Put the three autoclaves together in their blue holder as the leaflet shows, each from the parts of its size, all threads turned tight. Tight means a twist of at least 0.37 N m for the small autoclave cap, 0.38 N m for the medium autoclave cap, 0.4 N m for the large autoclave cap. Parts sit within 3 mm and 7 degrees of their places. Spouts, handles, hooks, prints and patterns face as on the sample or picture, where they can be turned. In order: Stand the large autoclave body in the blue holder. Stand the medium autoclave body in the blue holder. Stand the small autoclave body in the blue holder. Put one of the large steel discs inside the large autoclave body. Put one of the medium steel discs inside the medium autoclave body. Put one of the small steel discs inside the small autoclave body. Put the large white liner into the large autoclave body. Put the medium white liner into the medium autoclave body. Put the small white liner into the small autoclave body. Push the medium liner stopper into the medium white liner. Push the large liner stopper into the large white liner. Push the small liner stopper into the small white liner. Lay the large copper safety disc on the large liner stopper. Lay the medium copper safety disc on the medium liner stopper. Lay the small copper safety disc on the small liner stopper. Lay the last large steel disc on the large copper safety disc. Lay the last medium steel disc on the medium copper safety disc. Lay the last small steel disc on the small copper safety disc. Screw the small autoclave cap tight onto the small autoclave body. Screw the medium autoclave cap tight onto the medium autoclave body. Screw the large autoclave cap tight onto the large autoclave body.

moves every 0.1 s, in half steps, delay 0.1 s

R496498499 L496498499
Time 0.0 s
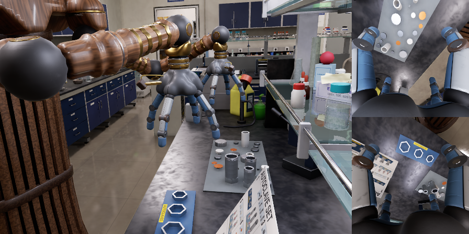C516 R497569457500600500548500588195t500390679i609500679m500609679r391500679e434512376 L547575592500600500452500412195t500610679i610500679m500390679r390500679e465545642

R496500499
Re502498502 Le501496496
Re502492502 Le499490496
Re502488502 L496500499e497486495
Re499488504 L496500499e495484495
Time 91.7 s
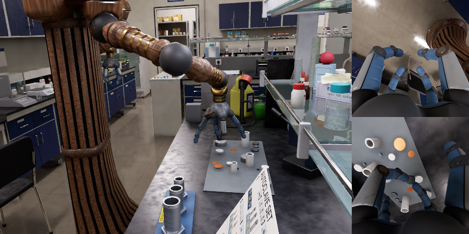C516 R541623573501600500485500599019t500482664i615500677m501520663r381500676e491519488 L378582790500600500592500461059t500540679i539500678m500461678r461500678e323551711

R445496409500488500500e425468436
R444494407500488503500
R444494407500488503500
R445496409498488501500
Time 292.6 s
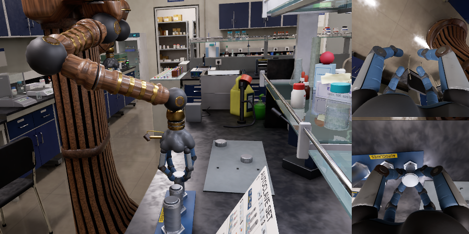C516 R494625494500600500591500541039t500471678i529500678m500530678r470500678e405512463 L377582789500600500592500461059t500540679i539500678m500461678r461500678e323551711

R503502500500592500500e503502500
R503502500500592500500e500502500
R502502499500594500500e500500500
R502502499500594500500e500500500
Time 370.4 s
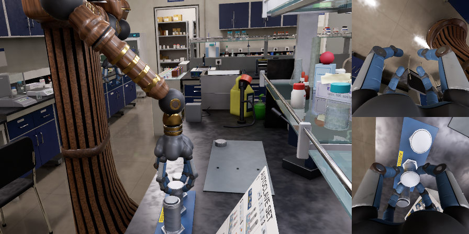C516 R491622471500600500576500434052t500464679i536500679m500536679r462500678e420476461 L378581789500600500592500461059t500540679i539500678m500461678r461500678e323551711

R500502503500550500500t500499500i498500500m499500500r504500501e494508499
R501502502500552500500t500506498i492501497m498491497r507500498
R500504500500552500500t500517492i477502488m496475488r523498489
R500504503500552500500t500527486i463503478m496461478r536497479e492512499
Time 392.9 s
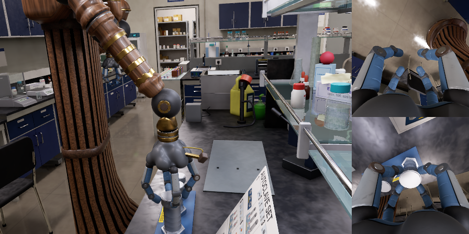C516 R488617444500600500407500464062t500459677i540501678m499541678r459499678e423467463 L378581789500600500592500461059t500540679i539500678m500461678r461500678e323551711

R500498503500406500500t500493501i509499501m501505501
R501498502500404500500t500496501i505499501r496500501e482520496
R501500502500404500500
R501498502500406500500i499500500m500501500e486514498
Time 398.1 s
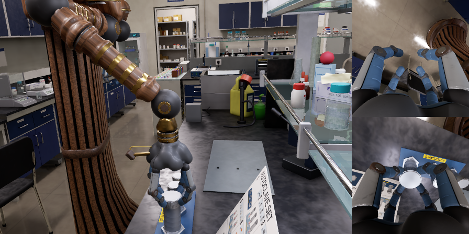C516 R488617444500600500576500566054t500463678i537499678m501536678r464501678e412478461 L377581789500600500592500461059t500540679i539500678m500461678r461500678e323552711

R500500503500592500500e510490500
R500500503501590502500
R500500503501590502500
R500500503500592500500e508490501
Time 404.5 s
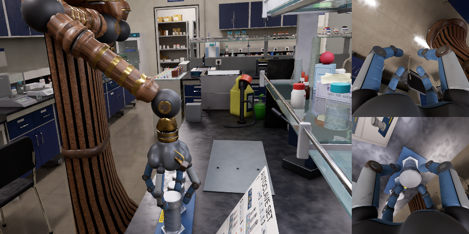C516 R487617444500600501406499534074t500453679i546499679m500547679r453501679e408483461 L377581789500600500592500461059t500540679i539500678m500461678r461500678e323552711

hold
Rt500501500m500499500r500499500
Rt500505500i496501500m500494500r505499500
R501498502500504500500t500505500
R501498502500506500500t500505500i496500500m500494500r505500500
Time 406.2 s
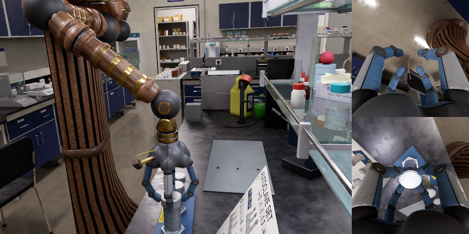C516 R488617444500600500523500597054t500463678i537500678m501537678r463500678e410480461 L377581789500600500592500461059t500540679i539500678m500461678r461500678e323551711

R501500502498592501500
R501500502498592501500e510492500
R501500502500590500500
R501500502500590500500e510492500
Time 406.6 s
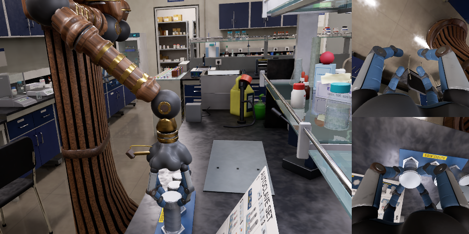C516 R488618445500600500581500559054t500463678i537500678m501537678r463501678e412478461 L377581789500600500592500461059t500540679i539500678m500461678r461500678e323551711

R501500502500592500500
R501500502501592502500e513490500
R501500502501592502500
R501500502500592500500e513490500
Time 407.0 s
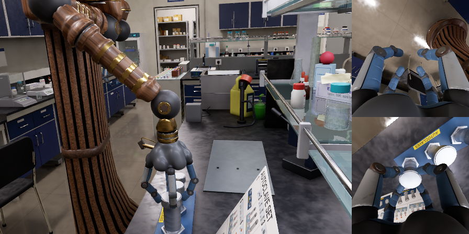C516 R488618445500600500600500492054t500463678i537500678m501537678r463501678e415476461 L377581789500600500592500461059t500540679i539500678m500461678r461500678e323551711

R498500501500592500500
R498500501500592500500e513492500
R501500502500592500500
R501500502501592502500e516492501
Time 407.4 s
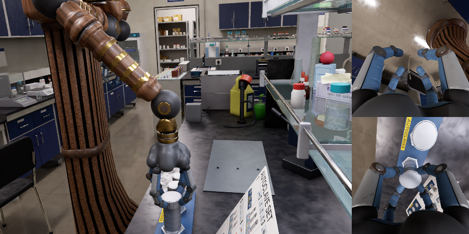C516 R488618445500600500570500429054t500463678i537500678m501537678r463501678e417473462 L377581789500600500592500461059t500540679i539500678m500461678r461500678e323551711

R500500503501592502500
R498500501500594500500e517484502
R498500501500596500500
R500500503500596500500
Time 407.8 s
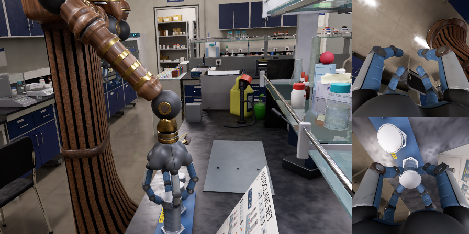C516 R488618444500600500505500400054t500463678i537500678m501537678r463501678e421470462 L377581789500600500592500461059t500540679i539500678m500461678r461500678e323551711

R500500503500596500500e520486503
R500500503500596500500
R500500503500596500500e525486504
R500500503500596500500
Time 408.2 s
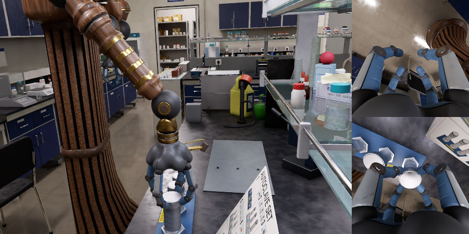C516 R488618444500600500436500423054t500463678i537500678m501537678r463501678e425466463 L378581789500600500592500461059t500540679i539500678m500461678r461500678e323551711

R500500503500594500500e526482505
R500500503500592500500
R500500503500580500500
R500500503500544500500
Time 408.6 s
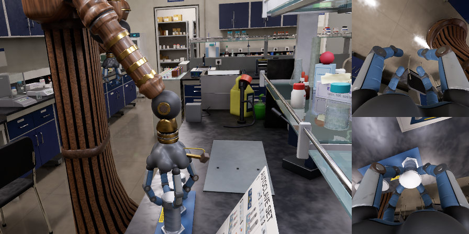C516 R488618444500600500401500484054t500463678i537500678m501537678r463501678e430463464 L378581789500600500592500461059t500540679i539500678m500461678r461500678e323551711

R500500503500512500500t500530484i461501478m500457475r540501478
hold
hold
R500498503500496500500t500520491i473500488m500470486r527501488e490508497
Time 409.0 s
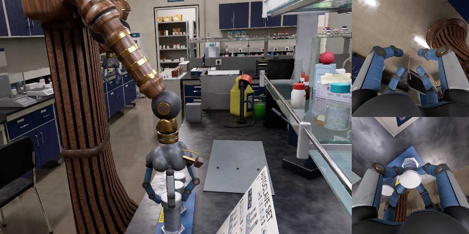C516 R488618444500600500400500496054t500463678i537500678m501537678r463501678e431463464 L378581789500600500592500461059t500540679i539500678m500461678r461500678e323551711

R500498503500494500500t500505498i493500498m500492498r507500498e482510496
R500496503500492500500t500499500i501500500m500501500r499500500e479512496
R500496503500490500500t500499500e479514496
R500496503500480500500t500499499i501500499m500501499r499500499
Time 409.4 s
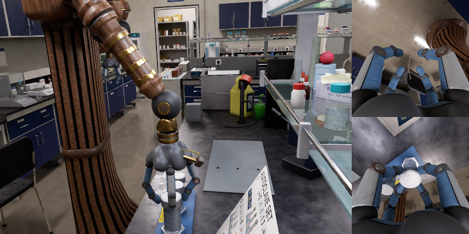C516 R488618444499600501400499491059t500460679i539500678m501539679r460500679e427465463 L378581789500600500592500461059t500540679i539500678m500461678r461500678e323551711

R500496503499466498500t500499499i501500499m500502499r498501499
R500498503499440498500t500494500i506500500m500508500r494501500e471522494
R501498502500414500500i506500501r494500501
R501498502500404500500m500505500e476524495
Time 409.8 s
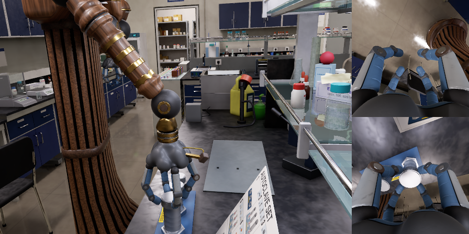C516 R487617445500600500410500457067t500456678i543500678m501544679r457501678e421469462 L378581789500600500592500461059t500540679i539500678m500461678r461500678e323551711

R501498502500404500500
R501498502500406500500i501500500e486514498
R501500502500406500500
R501500502500406500500e486514498
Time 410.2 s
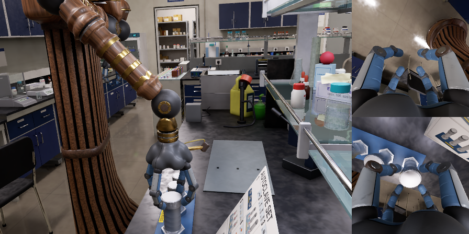C516 R487617444500600500463500407073t500454678i546500679m501547679r454500679e417472462 L377581789500600500592500461059t500540679i539500678m500461678r461500678e323552711

R501498502500406500500
R501498502500408500500e492510499
R500500503500410500500
R500498503500408500500e492512499
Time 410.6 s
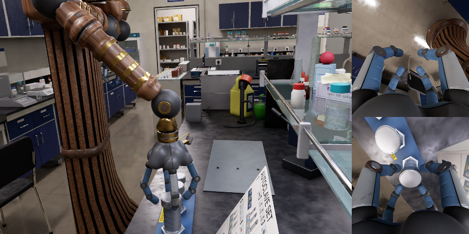C516 R488617444500600500534500406073t500454678i546500679m501547679r454500679e415475462 L377581789500600500592500461059t500540679i539500678m500461678r461500678e323551711

R500498503500408500500
R502498503500410500500e494510499
R501500502500410500500
R501498502500408500500e494508499
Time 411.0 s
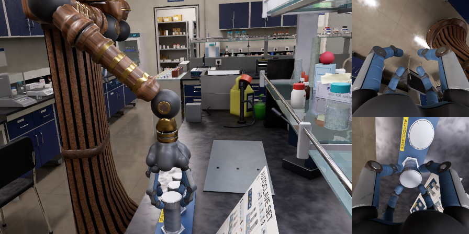C516 R488617445500600500587500450073t500454678i546500679m501547679r454500679e412477461 L377581789500600500592500461059t500540679i539500678m500461678r461500678e323552711

R501498502500408500500
R501498502500410500500e497506500
R500500503500410500500
R501498502500408500500e497506500
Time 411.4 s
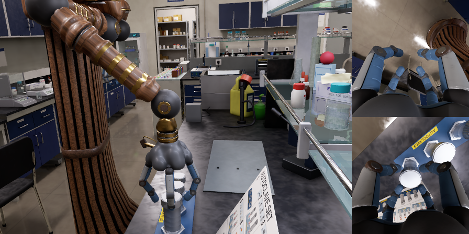C516 R487617444500600500598500519073t500454678i546500679m501547679r454500679e411479461 L377582789500600500592500461059t500540679i539500678m500461678r461500678e323552711

R501500502500408500500
R501498502498408501500e497506500
R500498503498410501500
R501498502500410500500e497506500
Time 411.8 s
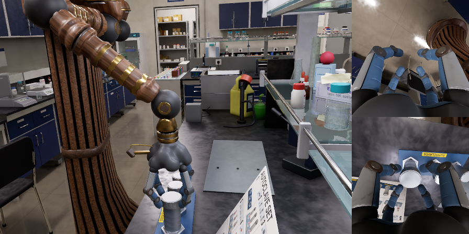C516 R488617444499600500562500579073t500454678i546500679m501547679r454500679e410480461 L377581789500600500592500461059t500540679i539500678m500461678r461500678e323551711

R501500502500408500500
R501498502500408500500e493504500
R500498503500410500500e500502500
R501498502500410500500
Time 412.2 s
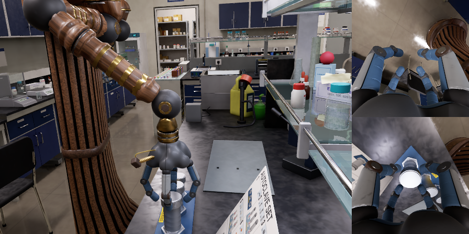C516 R487617444499600500496500600073t500454678i546500679m501547679r454500679e409481461 L377581789500600500592500461059t500540679i539500678m500461678r461500678e323552711

R502500503500408500500e493504500
R500500503500408500500e497504500
R500500503500408500500e500502500
R501498502500410500500
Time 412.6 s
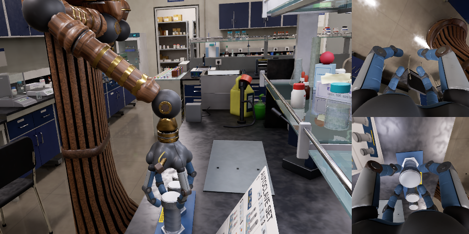C516 R488617444499600500432500573073t500454678i546500679m501547679r454500679e409482461 L377581789500600500592500461059t500540679i539500678m500461678r461500678e323552711

R501496502500418500500e496500501
R500498503500452500500
hold
hold
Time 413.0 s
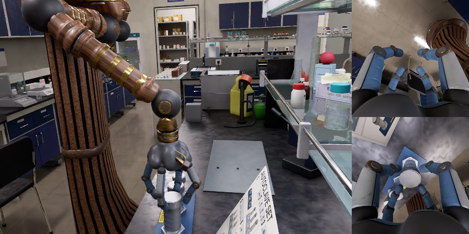C516 R487617445499600500406500533073t500454678i546501679m501547679r454500679e408482461 L377581789500600500592500461059t500540679i539500678m500461678r461500678e323552712

R501498502r501500500
R501498502500502500500t500504500i496499500m499496500r505500500
R501498502500504500500
R501498502500506500500t500504500i496500500m500496500r505500500
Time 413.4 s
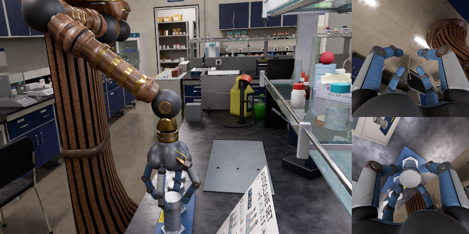C516 R488617444499600500406500535067t500457678i543500679m500544679r457500679e408483461 L377581789500600500592500461059t500540679i539500678m500461678r461500678e323552711

R501498502500508500500t500504500i496500500m500496500r505500500
R501498502500520500500t500504500i496500500m500496500r505500500
R501500502500536500500t500504500i496500500m500496500r500499500
R501500502500560500500t500499500i499500500m500496500e500496500
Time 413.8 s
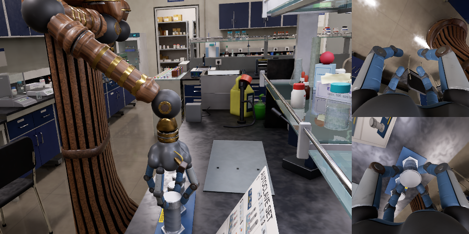C516 R488617445500600500413499550059t500461679i540500679m500540679r460501679e408483461 L377581789500600500592500461059t500540679i539500678m500461678r461500678e323552711

R501502502500582500500t500499500m501500500r502499499
R501504502500590500500t500510496i486500495m500487495r516500494e507496500
R500502503498592501500t500521491i471501486m499472486r531500486
R501500502498592501500t500529485i459501476m499459476r542499475
